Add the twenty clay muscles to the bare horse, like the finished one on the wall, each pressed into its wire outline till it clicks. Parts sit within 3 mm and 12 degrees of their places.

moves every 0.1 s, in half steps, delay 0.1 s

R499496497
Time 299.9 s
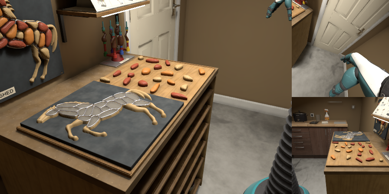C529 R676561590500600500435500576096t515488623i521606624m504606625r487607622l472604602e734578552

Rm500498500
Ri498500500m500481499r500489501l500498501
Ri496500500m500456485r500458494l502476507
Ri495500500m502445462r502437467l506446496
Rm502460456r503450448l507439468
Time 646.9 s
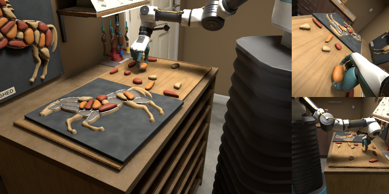C529 R492603530500600500454500411040t515509624i516583625m506544567r491540560l479540554e568544514

R503470499
R501484496i500488499m500500497r499501498l500501498
hold
hold
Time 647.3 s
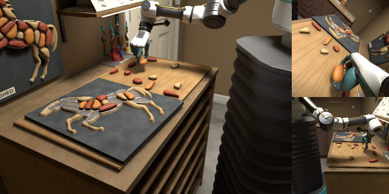C529 R492599530500600500454500411040t515509624i515583625m506544564r490541557l478541552e570543516

Rm500501499r500501499
hold
B500503499
B501511496
B502524491
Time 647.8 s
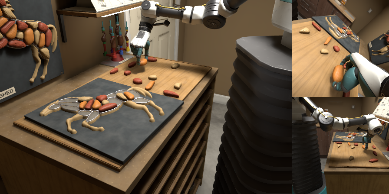C529 R492599530500600500454500411040t515509624i515583625m506545563r490542556l478541551e570543516

B504538485
B505549481
B506558478
B506564476
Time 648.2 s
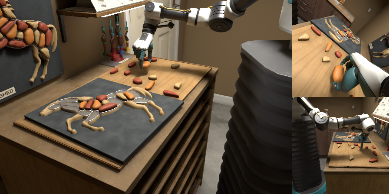C529 R496599518500600500450500413040t515509624i515583625m506545563r490542556l478541551e574543504

B507568474
B508567474
B507563475
B506559477
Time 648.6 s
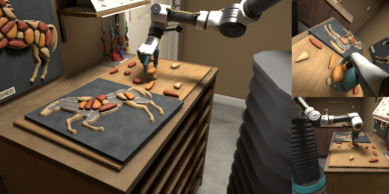C529 R501598498500600501444500417040t515509624i515583625m506545563r490542556l478541551e577543479

B505551480
R502496501 B504540485
B503528489
B501515494
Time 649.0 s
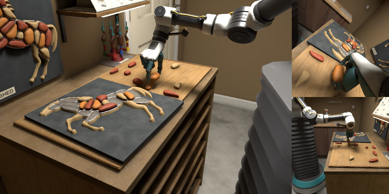C529 R504599483500600501440500420040t515509624i515583625m506545563r490542556l478541551e579543459

hold
hold
hold
hold
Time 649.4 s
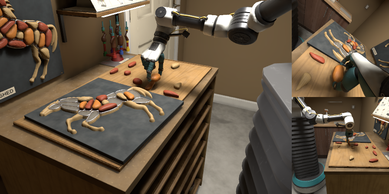C529 R505599483500600500439500421040t515509624i515583625m506545563r490542556l478541551e579543455

hold
hold
Rt499513499i502488499r500501499
hold
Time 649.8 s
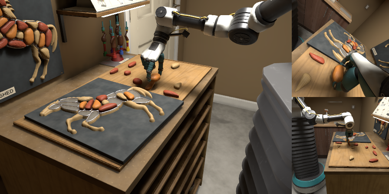C529 R505599482500600501439500421040t515509624i515583625m506545563r490542556l478541551e579543455

hold
hold
hold
R495484490500508500500
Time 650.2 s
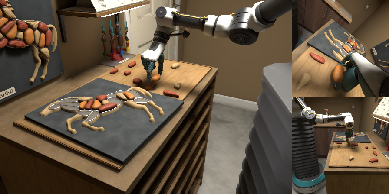C529 R505599483500600500439500421040t514509624i516583625m506545563r490543556l478541551e579543455

R489476483500518500500
R478470474500534500500t502512499i500487499
R467472464500548500500
R458476454500560500500
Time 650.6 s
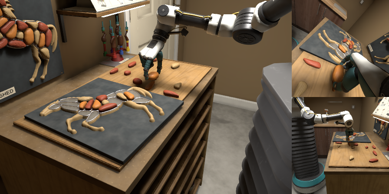C529 R502595480500600500428500430040t514509624i516583625m506545563r490543556l478541551e583543456

R454482448500566500500
R452488447499568502500
R452492447499568502500
R452492447499568502500
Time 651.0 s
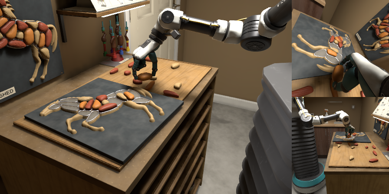C529 R493593471500600500406500466040t515509624i515583625m506545563r490543556l478541551e589548453

R452494447500570500500
R449496448500570500500
R449498448500570500500
R451500449500568500500
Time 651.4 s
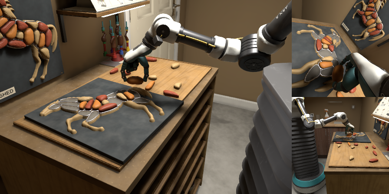C529 R484592461500600499401500511040t515509624i515583625m506545563r490543556l478541551e583560438

R451502449501568498500
R453502450501568498500
R453502450503566499500
R460504454503560499500
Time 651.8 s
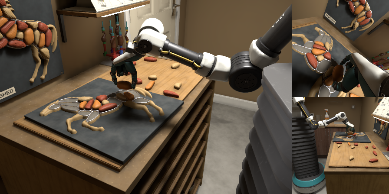C529 R474593452500600499415500553040t515509624i515583625m506545563r490543556l478541551e569568416

R464504460501552498500
R473504470501540498500
R479504477500530500500
R487506484502520501500
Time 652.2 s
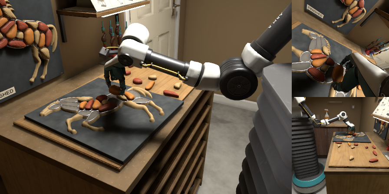C529 R468594445500600500436501577040t515509624i515583625m506545563r490543556l478541551e558566402

R494506489502514501500
R498506493
hold
R501500498
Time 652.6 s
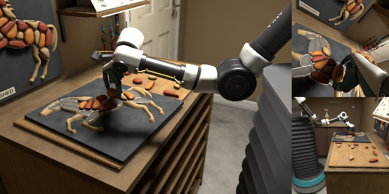C529 R466596443500600500443500582040t515509624i515583625m506545563r490543556l478541551e555565398

hold
hold
hold
R503504499
R502516501500498500500
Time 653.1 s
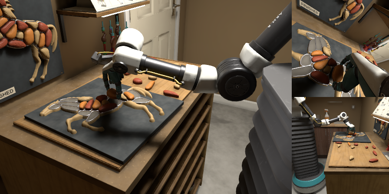C529 R466597443500600500442500582040t515509624i515583625m506545563r490543556l478541551e555565398

R504524501
R503526499
R503520497
R501512496
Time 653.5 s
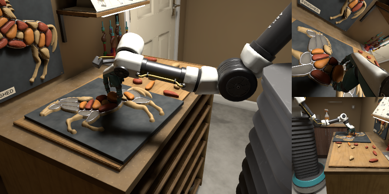C529 R466601444500600500442500581040t515509624i515583625m506545563r490543556l478541551e556565399

R501504498
hold
hold
hold
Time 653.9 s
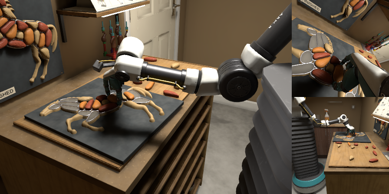C529 R466603444500600500442500581040t515509624i515583625m506545563r490543556l478541551e556566398

hold
Rt500506500i501494500
Rt500501500i500500501
Rt500498500i500502500
Rt500496500i500504500
Rt500495500i500506499m500499503r500499502l500499502
Ri500505500m500499507r500498506l500499504
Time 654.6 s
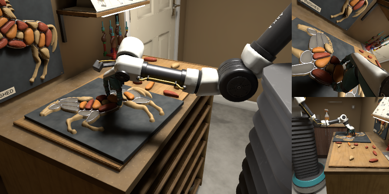C529 R466603444500600500442500581045t515506624i515587625m506545563r490543556l478541551e556566398

Rt500499500i500502500m500498507r500498506l500499503
Rm500499507r500498504l501499505
R501490496r500499503
R501482496m500501503l501499504
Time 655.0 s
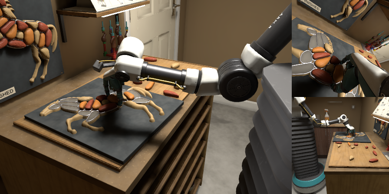C529 R466603444500600500442500581048t515503624i515590625m506543572r490540562l479540556e556566398

R501474498r500500502l500500502
R501468498m500500501r500500502
R503470499
R501476498r500501501
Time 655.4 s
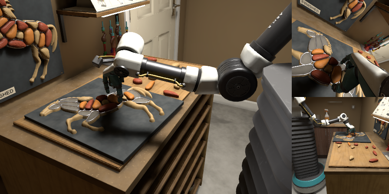C529 R466599444500600500442500581048t515503624i515590625m506544574r490540565l479539559e556565398

R501486498r500501501
R501490498
hold
hold
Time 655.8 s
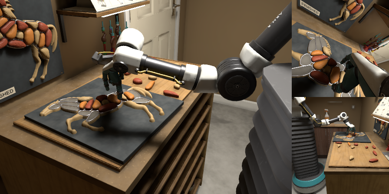C529 R466597444500600500442500581048t515503624i515590625m506543574r490540566l479539559e555565399

hold
R495496509
R486496518
R481496527
R484498524
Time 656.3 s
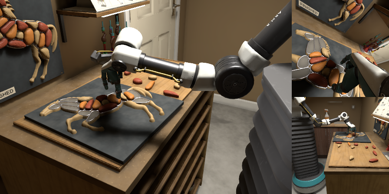C529 R464596446500600500442500581048t515503624i515590625m506543574r490540566l479539559e554564400

R489502517500500500500
R495510507
R500524500
R501528498
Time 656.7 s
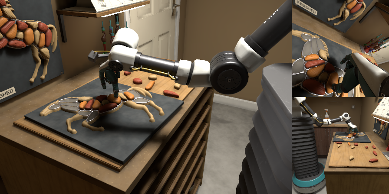C529 R462598449500600500442500581048t515503624i515590625m506543574r490540566l479539559e551562403

R499504502
R495486509t501503501
R482484523
R473492532
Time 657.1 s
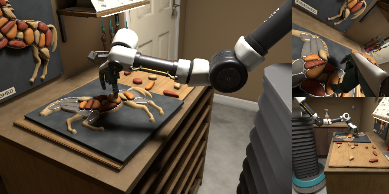C529 R461598451501600499442501581049t515503624i515590625m506543574r490540566l479539559e551561404

R480516524
R493524508
R507508492
R517490485t501506501
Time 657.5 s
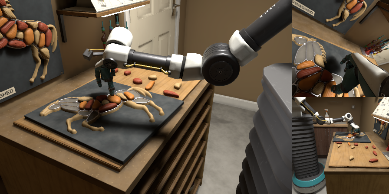C529 R457598455500600499442501581052t514499624i515590625m506543574r490540566l479539559e546557407

R515486482t501505500
R513494484t500502500
R508514486t500499500
R507532492
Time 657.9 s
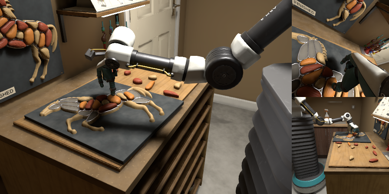C529 R460598453500600500442501581046t515505624i515590625m506543574r490540566l479539559e549560405

R504530495
R506532496
hold
R506528496
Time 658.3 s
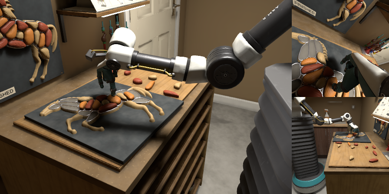C529 R459598452500600499442501581047t514505624i515590625m506543574r490540566l479539559e548559405

R507516494t501499500
R507502494
R507492494
R507482494t501497500
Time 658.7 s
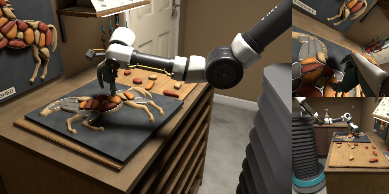C529 R460598452501600498442502581046t515505624i515590625m506543574r490540566l479539559e548559405

R511482487
R518486477502502501500t500499500
R524494466t500501500
R527496463
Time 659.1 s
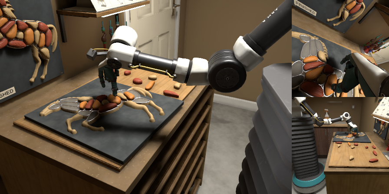C529 R462596450500600500442501582049t516503624i515590625m506543574r490540566l479539559e550561404

R526500467500502500500t500501500
R521506474
R514518482
R506528490
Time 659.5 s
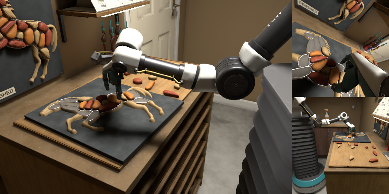C529 R466597444500600500443500582048t515504624i515590625m506543574r490540566l479539559e554564399

R501526496
R501518498
hold
hold
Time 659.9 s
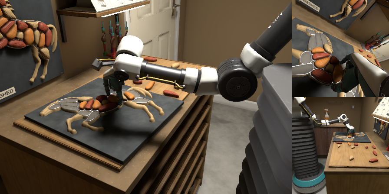C529 R466603444501600500443501582048t515504624i515590625m506543574r490540566l479539559e556565398

hold
Rt500506500i500495500
hold
Ri500495500
Rt499500500i500499500
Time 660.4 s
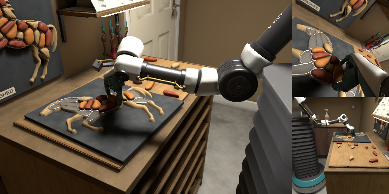C529 R466603444501600500443501582042t515508624i515586625m506543574r490540566l479539559e556565398

Rt500505500i500495500r500500499
Rt500509500i500490500m500500497r500500497l500500498
Rt501512500i501488500l501500497
R501494498m500500497r500500497
R503490499t501512499i501488499m500500497r500500497l501501498
R501486498m500500497l500500498
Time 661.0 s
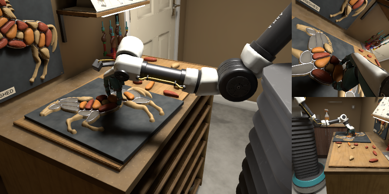C529 R466602444501600500443501582039t515510625i516585626m506543571r490540562l479539557e556565398

R501478498i500488499m500500497r500500497l500500498
R503464497t500506500i500494500m500500497l500500498
R503456497t500507500i500493500m500500497r500501498l500501498
R501462496t500502500i500496500m500501498
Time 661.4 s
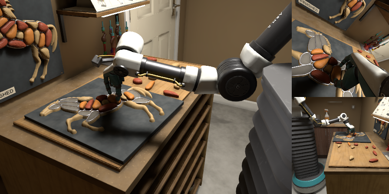C529 R467598444501600500443501582027t516518624i516576625m507543567r491540559l479540554e555565398

Rt499494500i499506500m500499507r500500507l500499506
hold
Rm500500506
Ri500502500m500501503
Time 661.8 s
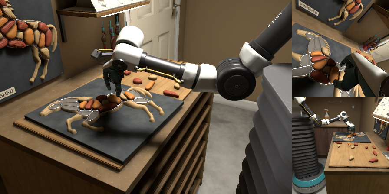C529 R466595444501600500443501582032t515514624i515580625m507542572r491540565l479539559e555565398

Ri500499500
R507494505500496500500i500499500
R514490518502490501500
R529488541502480501500
R541488565501470503500
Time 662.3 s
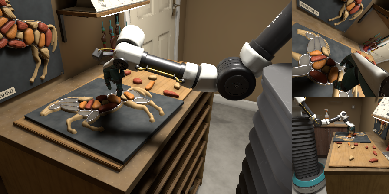C529 R467595445501600500441501581034t515513624i515580625m507543574r491541566l479539560e556565400

R553490585500462500500
R559490596500456500500
R562490599500454500500
R564490600500452500500
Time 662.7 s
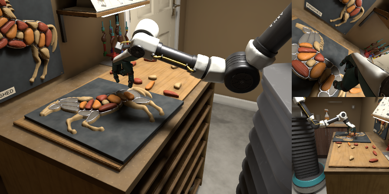C529 R476593460500600500424500565034t515513624i515580625m507543574r491541566l479539560e567567417

R563494597499452502500
R562498599499452502500
R561510597497454501500
R561518597500456500500
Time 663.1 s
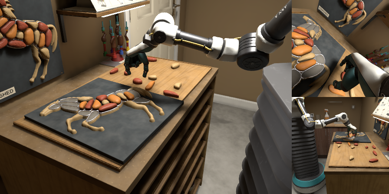C529 R488593479500600500408500539034t515513624i515580625m507543574r491541566l479539560e584558442

R558524589500458500500
R550524582500462500500
R542520568499468502500
R533516553499474502500
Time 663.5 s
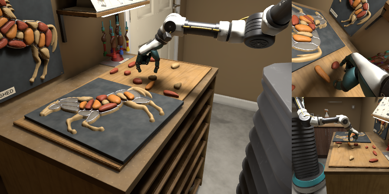C529 R498598497500600500401500512034t515513624i515580625m507543574r491541566l479539560e592545455

R523514535500482500500
R512514518500490500500
R506510502
R503504497
